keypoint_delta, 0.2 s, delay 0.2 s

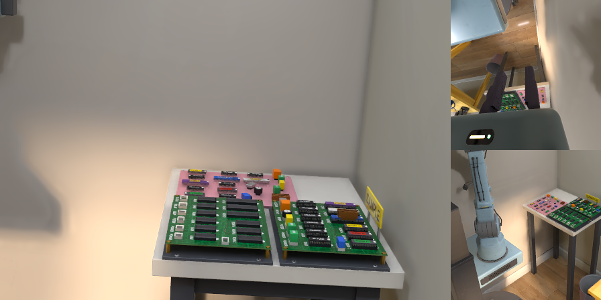R -427 181 1414, -1 100 0, 1 0 100, 32. Camera 416, 2 24 97, 100 -6 0

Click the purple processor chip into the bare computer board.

R601526487500501512500501489
